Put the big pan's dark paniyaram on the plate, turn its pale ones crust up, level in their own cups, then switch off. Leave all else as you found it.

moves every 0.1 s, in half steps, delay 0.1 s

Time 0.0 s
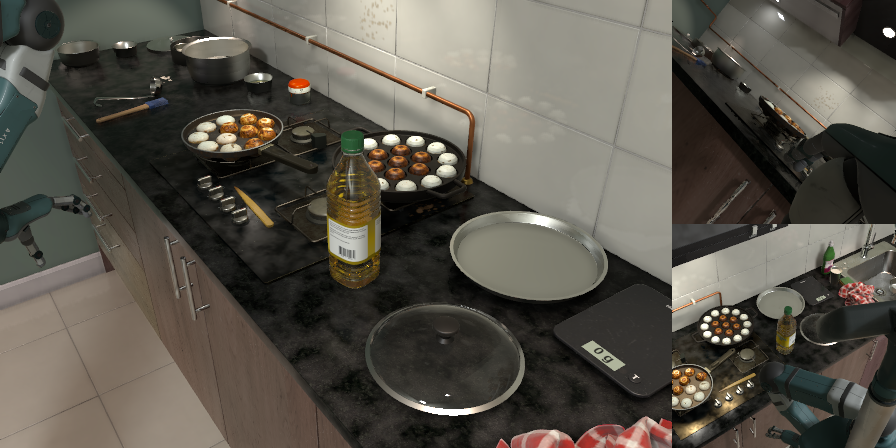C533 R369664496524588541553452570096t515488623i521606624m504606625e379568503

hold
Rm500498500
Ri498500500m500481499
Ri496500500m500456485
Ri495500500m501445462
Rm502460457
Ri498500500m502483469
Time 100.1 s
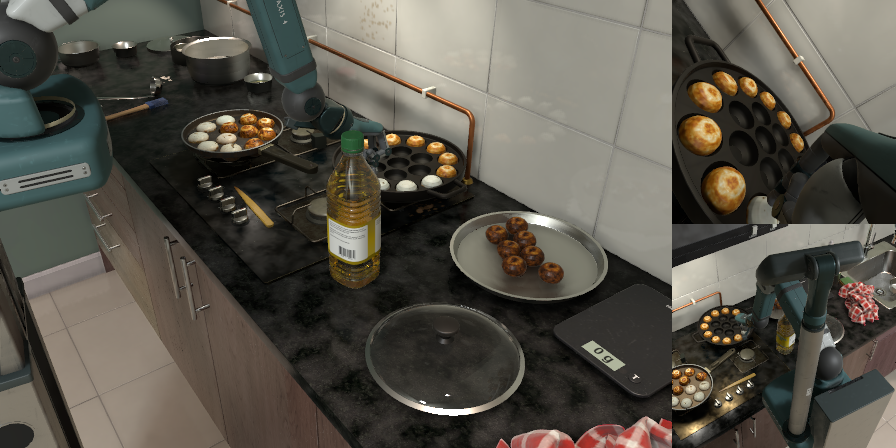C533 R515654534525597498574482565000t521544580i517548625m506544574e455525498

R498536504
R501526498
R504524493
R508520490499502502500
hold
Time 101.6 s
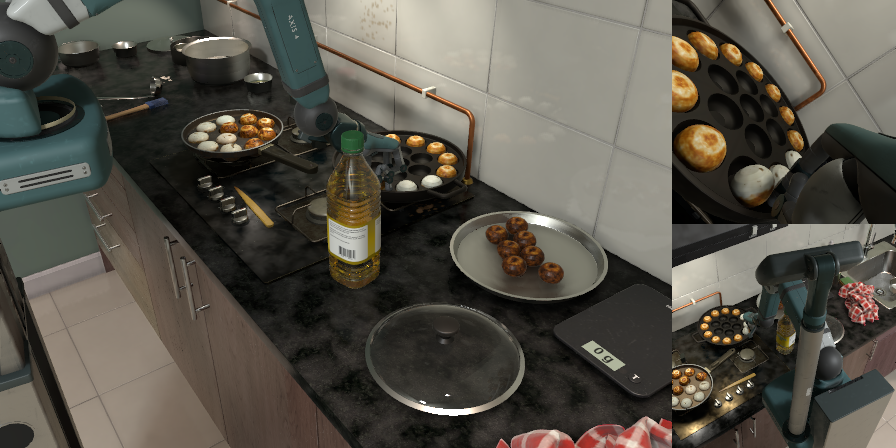C533 R522658525525597496579483559000t521544580i517548625m506544574e460529494

R469472536500490500500
R461476542500488500500
R464490537500490500500
R475512525
R488526514500496500500
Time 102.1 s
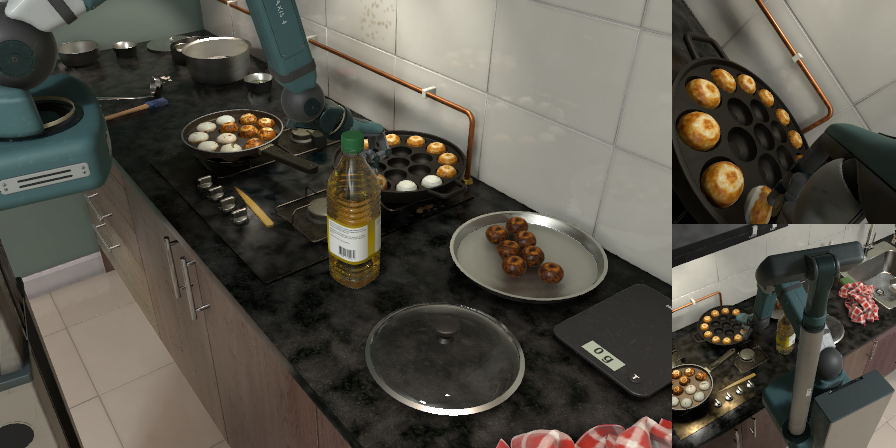C533 R514654533525597497574482565000t521544580i517548625m506544574e456524497

R497526505
R502512501500500500500
R514486496500502500500
R532470492500506500500
R561474488500508500500
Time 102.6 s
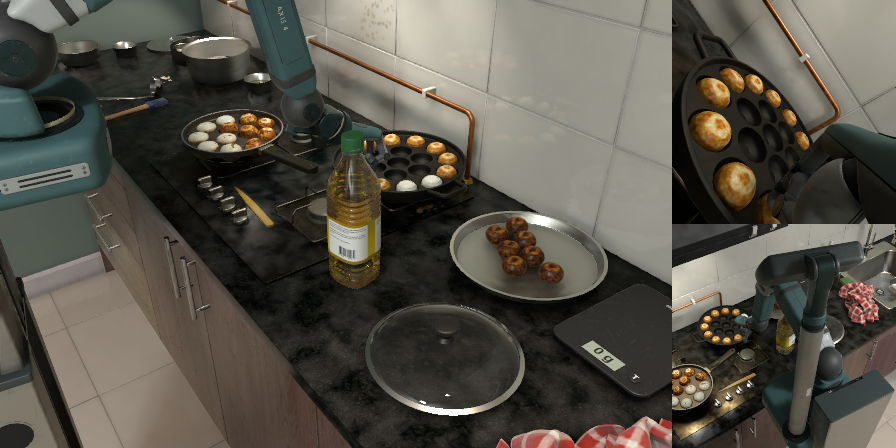C533 R515655534525597497574482565000t521544580i517548625m506544574e456527499

R579492484500510500500
R560502487500508500500
R526502494
hold
hold
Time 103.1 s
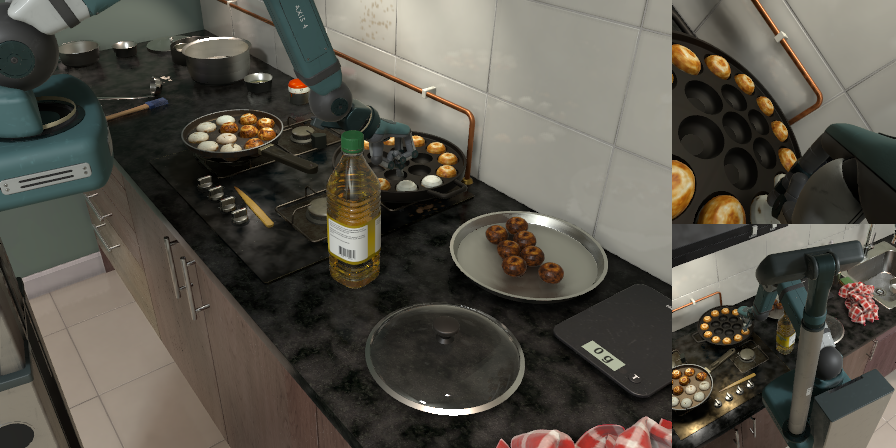C533 R527654531525597496578483561000t521544580i517548625m506544574e459528495

hold
hold
R500518500
R497534501
R500536500
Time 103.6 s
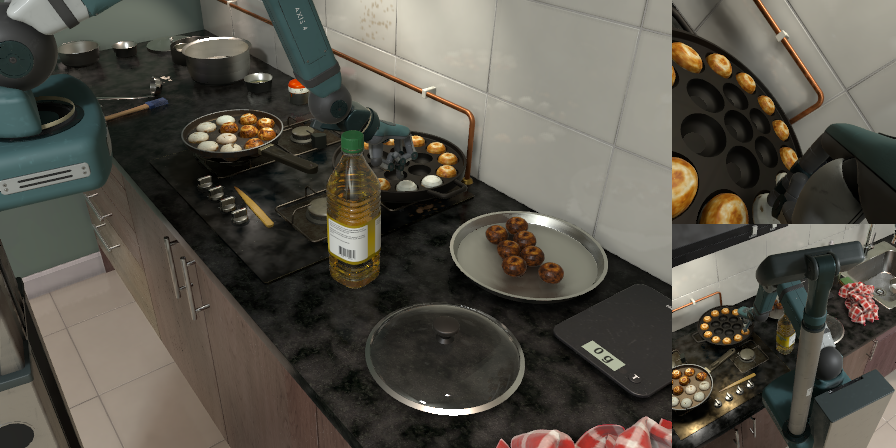C533 R527656531525597496578482561000t521544580i517548625m506544574e459529495

R501526498
R504526493i500501500
R506526489499502502500
R508518493
R502500496i499503501
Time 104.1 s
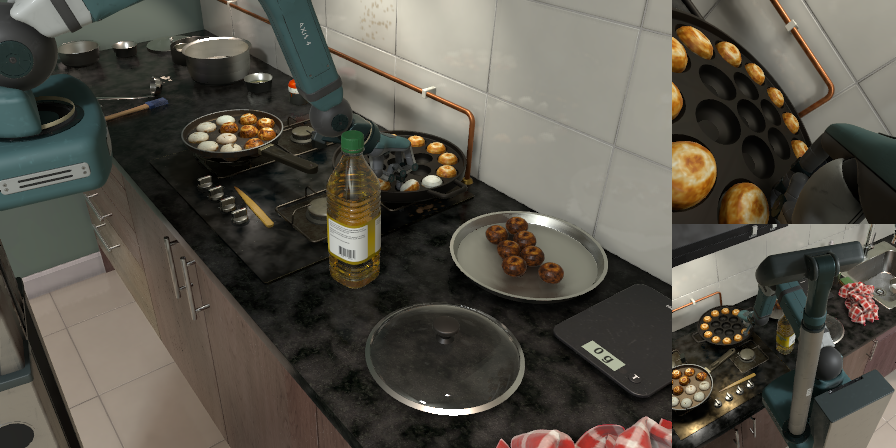C533 R528661531525597496578482560000t521544580i517547624m506544574e462534496

R494462503i499504501
R496434503
R529446480500506500500i500502501
R562482457499512502500i500499500
R558522461499510502500i500497499
